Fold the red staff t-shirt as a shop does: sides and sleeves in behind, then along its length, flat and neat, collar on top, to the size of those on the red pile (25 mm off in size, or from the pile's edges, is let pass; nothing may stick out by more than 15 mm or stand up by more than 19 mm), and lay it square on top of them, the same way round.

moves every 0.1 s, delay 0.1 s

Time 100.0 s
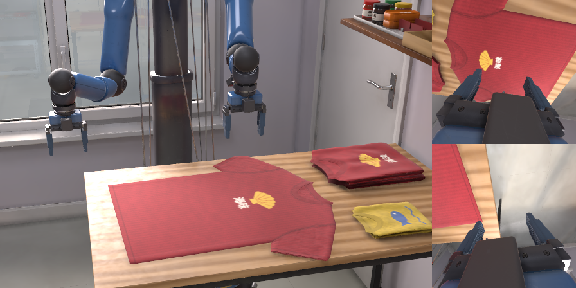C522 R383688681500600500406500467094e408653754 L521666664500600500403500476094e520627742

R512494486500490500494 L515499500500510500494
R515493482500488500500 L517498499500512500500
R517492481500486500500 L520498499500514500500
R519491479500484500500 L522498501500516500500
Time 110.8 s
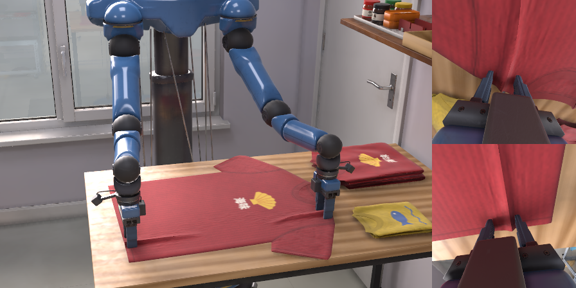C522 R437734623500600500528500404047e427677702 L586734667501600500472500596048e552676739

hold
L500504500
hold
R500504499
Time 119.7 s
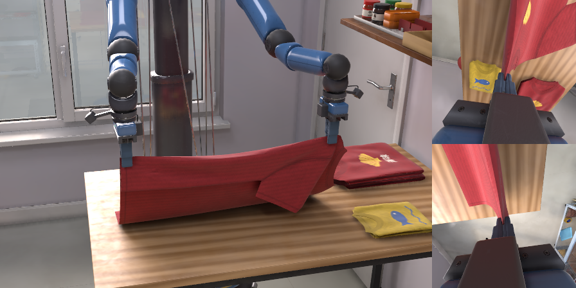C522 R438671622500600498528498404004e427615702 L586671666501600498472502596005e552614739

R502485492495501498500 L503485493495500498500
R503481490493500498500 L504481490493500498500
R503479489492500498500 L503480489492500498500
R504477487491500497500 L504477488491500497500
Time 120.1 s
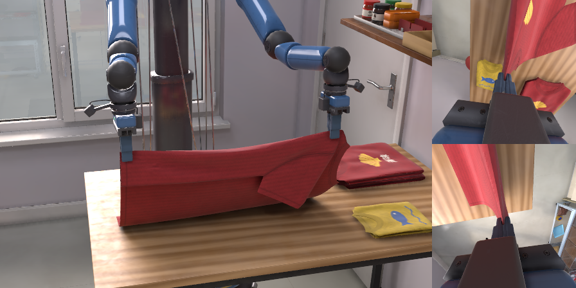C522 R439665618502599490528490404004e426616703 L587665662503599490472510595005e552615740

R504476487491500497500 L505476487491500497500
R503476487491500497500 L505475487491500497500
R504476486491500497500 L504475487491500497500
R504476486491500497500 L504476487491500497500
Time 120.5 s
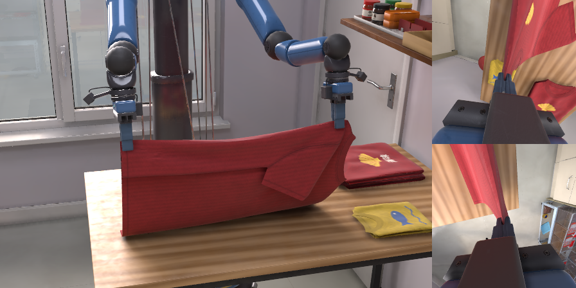C522 R440655613506597477527476407004e426616703 L589655656507597477473524593004e552616740

R504475486490500497500 L504475486490500497500
R503475487490500497500 L504475487490500497500
R503475487491500497500 L505475487491500497500
R504474487491500497500 L505475487491500497500
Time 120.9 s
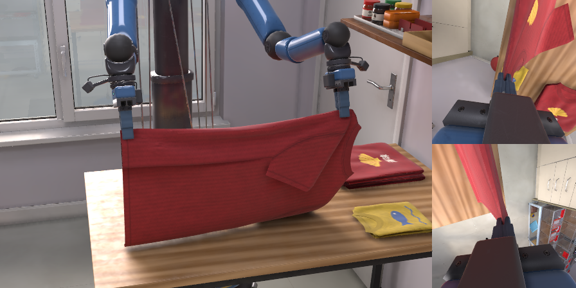C522 R442645606510593464526462411004e426616703 L590645650511592464474538589004e552616740

R504474486490500497500 L504475487491500497500
R504475486490500497500 L504475487490500497500
R503475487491500497500 L504474487490500497500
R503475487491500497500 L505474488491500497500
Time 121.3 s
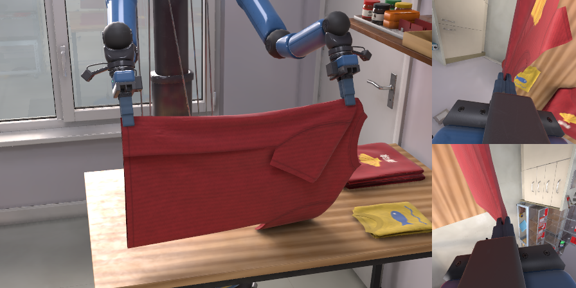C522 R444634600514586451524449417004e426614702 L592634644515586451476551583004e552614740

R504475487490500497500 L505475487491500497500
R504474487490501497500 L504475487491500497500
R504474487491501497500 L504474488490500497500
R503475488491500497500 L504475488491500497500
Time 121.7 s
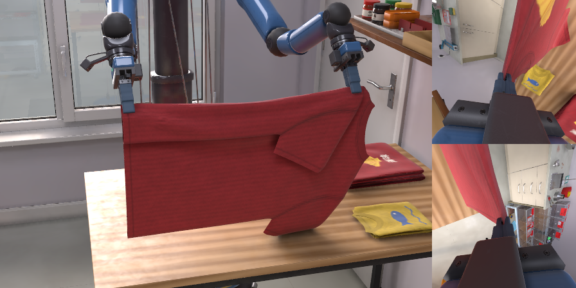C522 R446623594518578440521437425004e426612701 L594623638518578440478563575004e553612738

R503478489492500498500 L504477489492500498500
R502480490493500498500 L503480491493500498500
R502483492493500498500 L503483493493500498500
R501486494494500498500 L502486494494500498500
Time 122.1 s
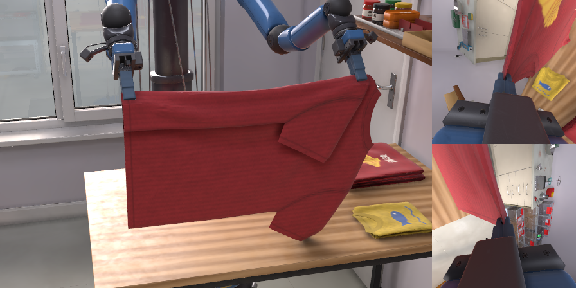C522 R447613589520570431519428433004e426610699 L596613633520570431481572567004e554610737

R501489496496500499500 L501489496496500499500
R501492497497500499500 L501492497498500499500
R501496499 L501496498499500499500
R500498500499500500500
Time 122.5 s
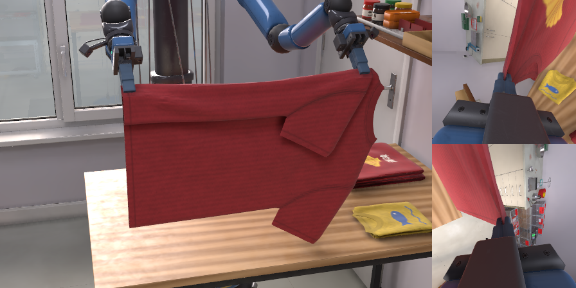C522 R448608586521565427518424438004e426609699 L596608630522565427482576562004e554609737

L500499501499500500500
hold
L500499501
hold
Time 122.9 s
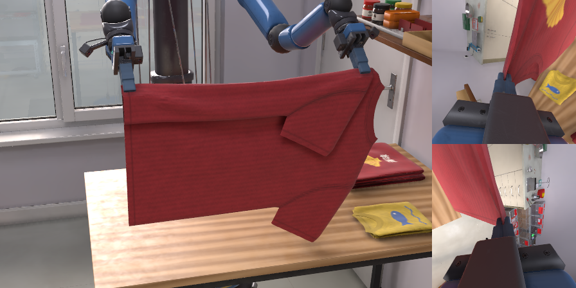C522 R448608586521565427518424438004e426609699 L597608630522564426482577562004e554609737

hold
L500498501
R499499501
R499498501
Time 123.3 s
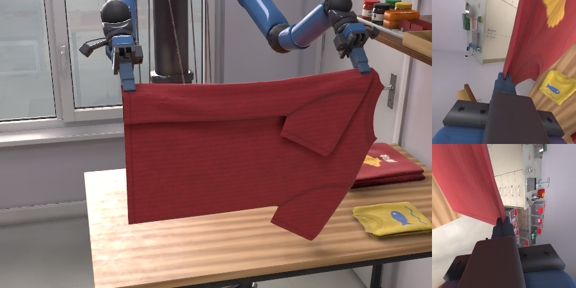C522 R448608586521565427518424438004e426609699 L596608630522564426482577562004e554609737

hold
hold
hold
hold
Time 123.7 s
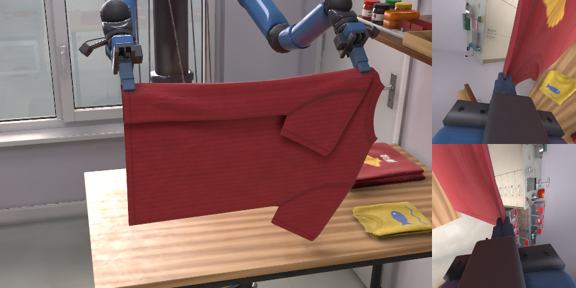C522 R448608586521565427518424438004e426609699 L597608630522564426482577562004e554609737

hold
hold
hold
hold
hold
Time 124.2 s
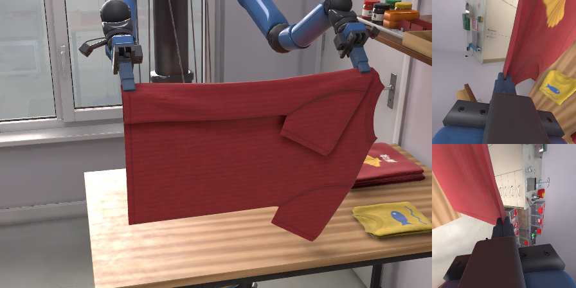C522 R448608586521565427518424438004e426609699 L597608630522564426482577562004e554609737

hold
R499501502 L499500502
R499502503 L499502504
R498504506500500500500 L498504506501500500500
R497506509501500500500 L498506508
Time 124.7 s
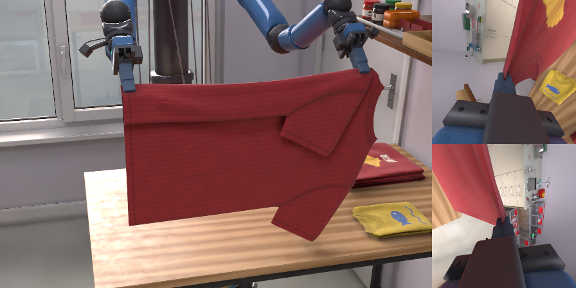C522 R448609587521565427518424438004e426610699 L596608631522564426482577562004e554610737

R496509511502500500500 L497508511501500500500
R496511513502500501500 L496511514502500501500
R495514516502500501500 L495514517502500501500
R494516519502500501500 L494517519503500501500
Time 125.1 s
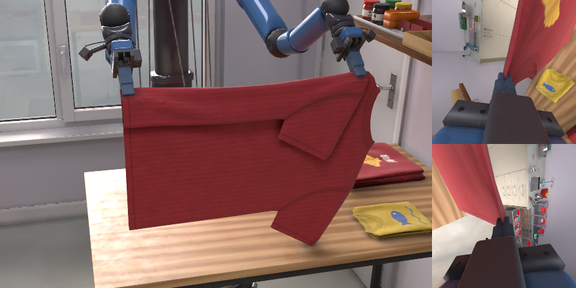C522 R446613591521567429519426436004e425614702 L595612635521566428482575564004e553614740

R493520522503500501500 L493520522503500501500
R492522524503500501500 L493522525503500501500
R492524527504500501500 L492524527504500501500
R492526529504500501500 L491525528505500501500
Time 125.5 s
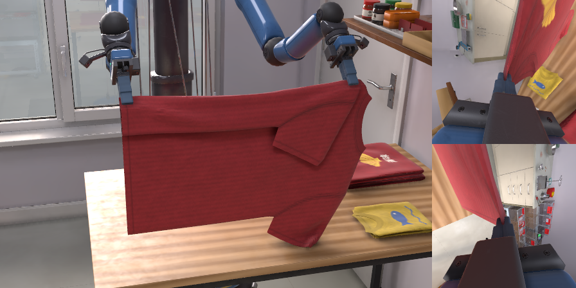C522 R443621601520570431520429433004e424623708 L592622645520570431481572567004e551623746

R491526529504500501500 L491526528505500501500
R491526528504500502500 L491527528504500502500
R491526528504500502500 L491527529504500502500
R492527528505500501500 L492527529504500501500
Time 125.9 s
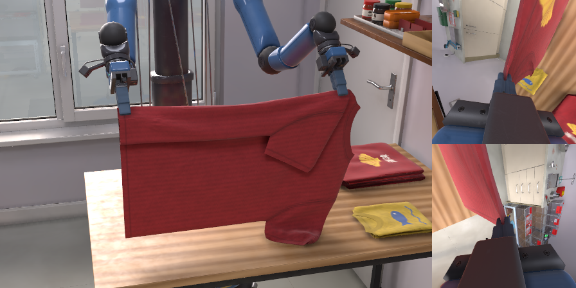C522 R440633613519575436521433428004e422633717 L588633657519575436479567572004e547633755

R492527529505500501500 L492526528505500501500
R491527529504500501500 L492526528505499501500
R491527528504500502500 L491527529505499502500
R491526528505500502500 L491527529504500502500
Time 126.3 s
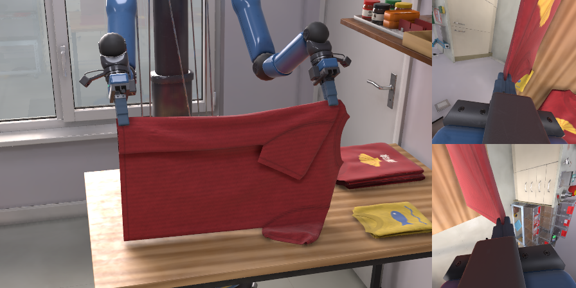C522 R437644624518579441522438425004e420642728 L585644668518578441478562575004e543641764

R491526528505500501500 L491526528504500501500
R491527529504500501500 L491527528505500501500
R491527529504500501500 L492527528505500502500
R491527528505500502500 L492527529505500502500
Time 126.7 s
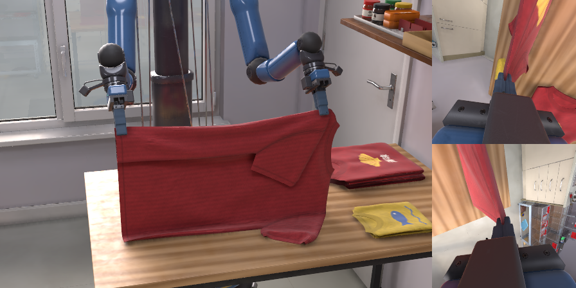C522 R433656637516583446523444421004e419648739 L582656681516582446477557579004e538648775

R492527528505500502500 L491526529505500501500
R491527528505500502500 L491527528505500501500
R491527528506500502500 L492527528506500502500
R491527528506500502500 L492527528506500502500
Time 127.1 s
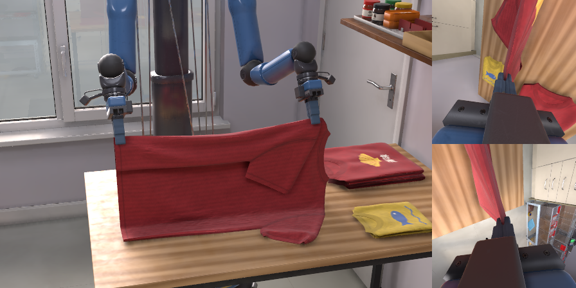C522 R429670651514587452525450417004e418653751 L578670695514587453475549583004e533653785

R491529527506500502500 L491528527506500502500
R492529527506500502500 L491529527506500502500
R492529527507500502500 L492529527506500502500
R491529527507500502500 L492529527507500502500
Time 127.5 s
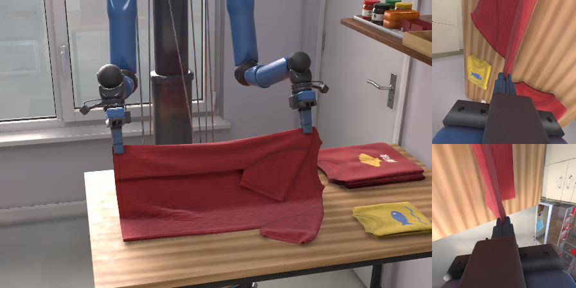C522 R426681662512591459526458413004e417655762 L574680706512591459474542587004e528655795

R491529527506500502500 L492529527507500502500
R492528527506500502500 L491528527506500502500
R492528527506500502500 L491528527506500502500
R492528527506500502500 L492528527506500502500
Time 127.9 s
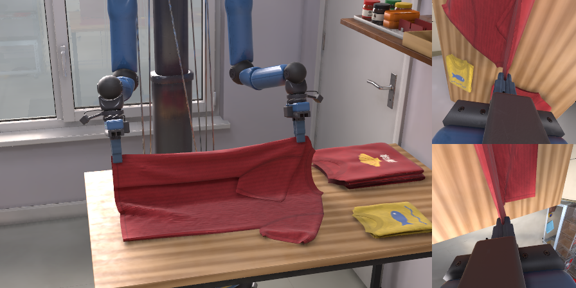C522 R422695675509595469527468409004e416657771 L570695719509595469473532591004e524657803

R491528527507500502500 L492528527507500501500
R491528528507501502500 L492528528507500501500
R491528528506501502500 L491527528506500502500
R491527528506500502500 L491527528506500502500
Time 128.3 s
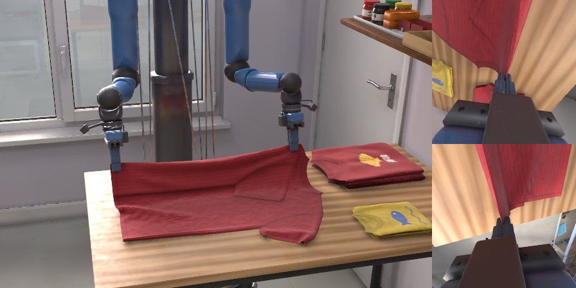C522 R418708687507597478527477406004e416657780 L567708731507597479473522594004e519657810

R491526529506500502500 L491526529506500502500
R491524529506500502500 L491524529506500502500
R492522528506500502500 L492523528506500502500
R492520526506500502500 L492520526506500501500
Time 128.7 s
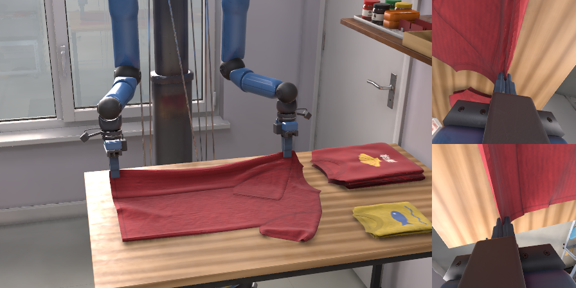C522 R415718698504599486527485405004e417657787 L564718742504599486472514595004e515657816

R492518524505500502500 L492517524505500501500
R493515521505500502500 L493515521505500501500
R494512519504500502500 L495512519505500501500
R495510517504500501500 L495510517504500501500
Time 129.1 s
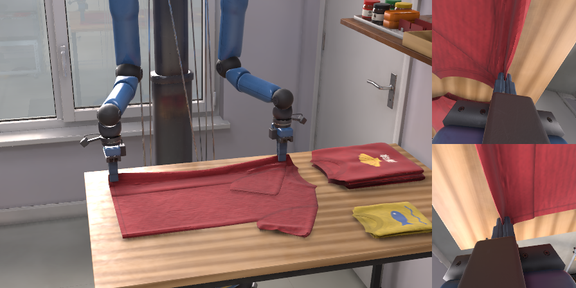C522 R412728711501600495528494404004e418656792 L560728754502600495472505596004e511656820

R496507514503500501500 L496507514503500501500
R497505511503500501500 L497505511502500501500
R498503507 L497503507
R498502504 L498502504501500500500
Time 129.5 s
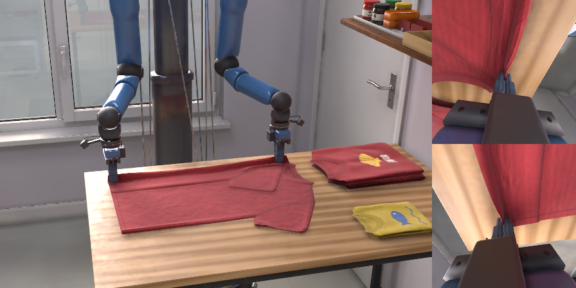C522 R410731717500600499528499404004e418655795 L558731761500600499472501596004e509655822

hold
R500501501
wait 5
L500501500
hold
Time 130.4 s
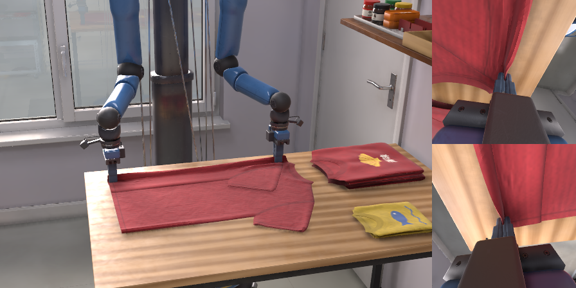C522 R409732718500600500528500404004e418655796 L558732762500600500472500596004e509655823

hold
hold
R500500502501500500516 L500499501500500501516
R499500503501500500536 L500499503501500501536
R498500504 L499500504
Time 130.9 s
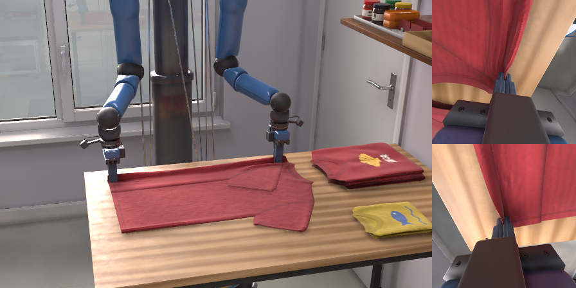C522 R409732718500600500528500404004e418655796 L558732762500600500472500596004e509655823

R498500505500500500540 L499500504500500500540
R499499504500500500539 L499499504500500500540
R499498504 L499498504500500500535
R499498503 L499498504
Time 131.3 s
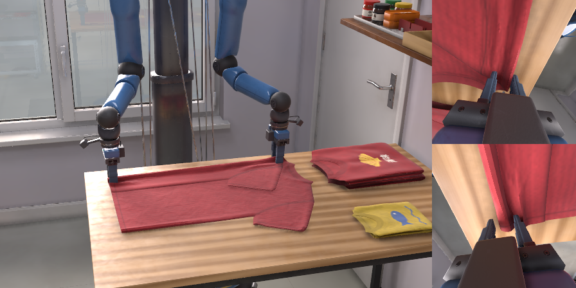C522 R409732720500600500528500404050e419655797 L557732764500600500472500596039e508655823

R499498502 L499497503
R499495502 L499495501
R500491501 L500492500
R501486498 L501486499
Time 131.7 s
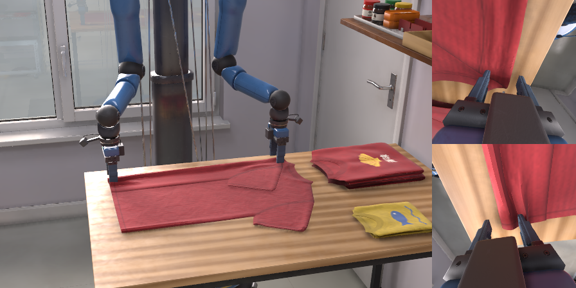C522 R408731721500600501528501404060e419655798 L557730765500600500472500596060e507655825

R501481496 L501480497
R502474493 L502474493
R503468490 L504469490
R504467487 L504467487
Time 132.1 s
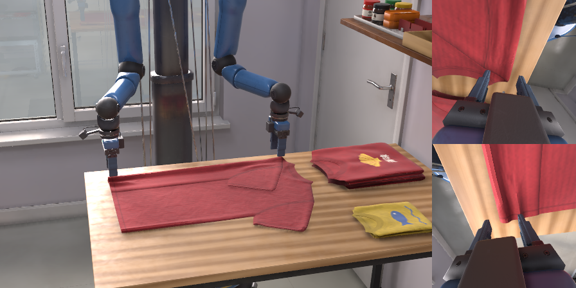C522 R409722720500600500528500404060e419655798 L558722763500600500472500596060e507655825

R505468485 L504468485
R504474485 L505474485
R503481489 L504481488
R502490494 L502490494
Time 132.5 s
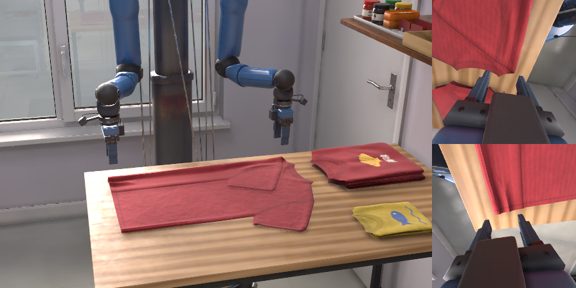C522 R411708714500600500528500404060e418656793 L559708757500600500472500596060e511656820

hold
hold
L500500500
hold
